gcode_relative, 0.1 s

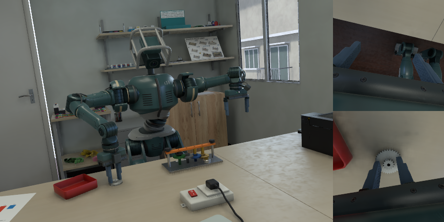R 534 -340 772, 0 0 -100, -40 92 0, 33. L 350 367 927, 0 0 -100, 0 -100 0, 110. Base. Camera 1726 -459 1233, -94 29 -17, 31 94 -10

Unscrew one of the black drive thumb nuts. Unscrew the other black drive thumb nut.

T1 G91 G1 X0.0 Y0.0 Z3.0 A0.0 B0.0 C-1.0 S32.8
T2 G91 G1 X1.5 Y-2.6 Z0.0 A0.0 B0.0 C-3.0 S70.0
